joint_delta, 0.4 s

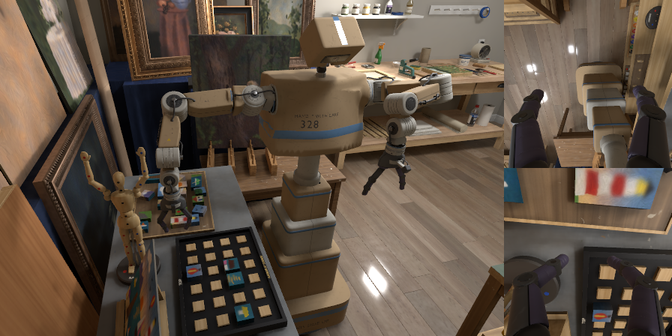R joints 48 94 -85 90 -52 2 -3, 190 -620 818, 0 0 -100, 0 100 0, 56, tips 0 -37 146, 0 36 147. L joints 110 7 -101 88 -82 20 -100, 395 104 1023, 0 0 -100, 0 -100 0, 126, tips 0 75 146, 0 -74 147. Torso joints 535. Base. Camera 1184 -592 1648, -83 23 -50, 25 97 2

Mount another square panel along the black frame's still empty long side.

R424520422296625679362501t500500500i500500500 L500500499499500500499500 B500500500
